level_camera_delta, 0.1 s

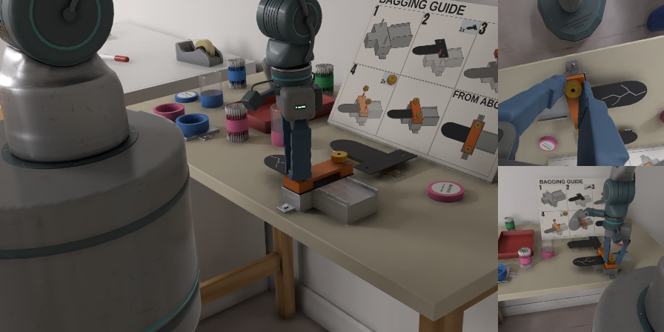R 52 451 1016, 1 100 1, -14 0 99, 26. Camera 514, -2 40 92, 100 6 0

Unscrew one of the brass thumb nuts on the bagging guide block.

R493500497499443501490
